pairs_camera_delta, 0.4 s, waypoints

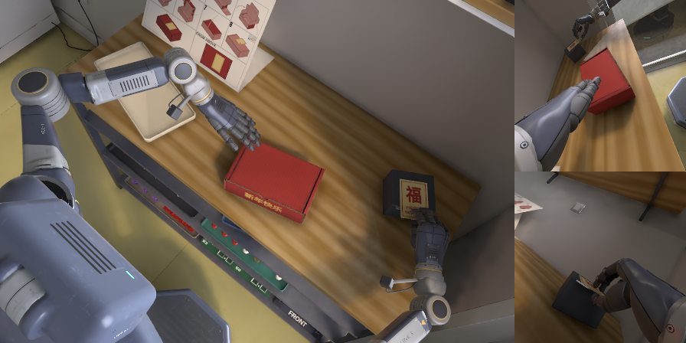R 411 119 1078, 7 -47 88, 14 -87 -48, 9, tips 15 35 125, 24 59 126, 6 59 125, -10 40 66, -22 39 60. L -104 -90 1110, -15 49 86, -94 -33 2, 29, tips 56 -104 75, 27 -143 97, 4 -153 102, -18 -145 98, -40 -123 85. Base. Camera 1889, 8 -44 -89

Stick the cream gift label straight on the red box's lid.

R: position x=+0 y=+0 z=+0 grip=-9 thumb thumb_x=+0 thumb_y=+8 thumb_z=+0 index index_x=+0 index_y=-9 index_z=+0 middle middle_x=+0 middle_y=-8 middle_z=+0 ring ring_x=+0 ring_y=+0 ring_z=+1 little little_x=+0 little_y=+0 little_z=+0 | L: position x=+0 y=+0 z=+0 grip=-1 thumb thumb_x=+0 thumb_y=+0 thumb_z=+0 index index_x=+0 index_y=+0 index_z=+0 middle middle_x=+0 middle_y=+0 middle_z=+0 ring ring_x=+0 ring_y=+0 ring_z=-1 little little_x=+0 little_y=+0 little_z=+0 | base forward=+0 left=+0 turn_left=+0.0
